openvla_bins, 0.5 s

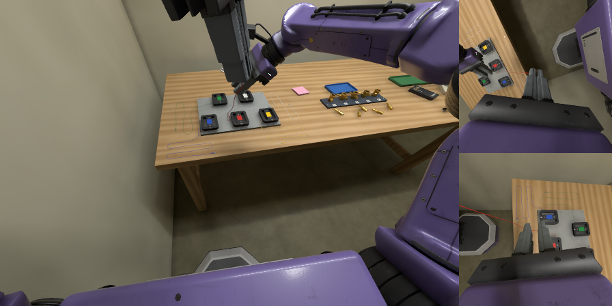R 26 -213 505, -66 40 63, -23 -91 34, 16. L 11 -108 199, 27 50 82, -40 83 -38, 3. Camera 537, 0 -61 -79

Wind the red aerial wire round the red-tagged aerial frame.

133 142 102 148 83 74 43 128 131 121 121 133 130 1
